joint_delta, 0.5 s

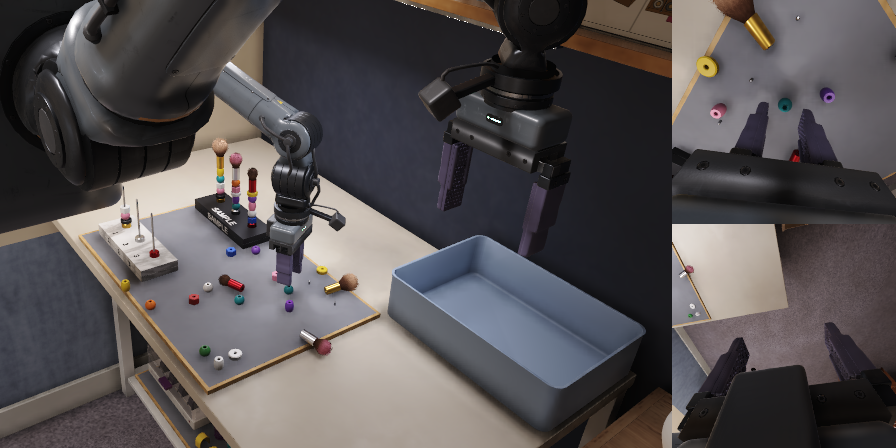R joints 2 132 6 126 -68 38 135, 344 -408 485, 0 0 -100, 0 -100 0, 94. L joints 75 18 -112 73 -60 -7 -94, 499 125 60, 0 0 -100, -87 -50 0, 38. Torso joints 687. Base. Camera -151 -746 792, 57 66 -49, 78 -62 7

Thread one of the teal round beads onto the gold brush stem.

L482489492473518499488500 B500500500
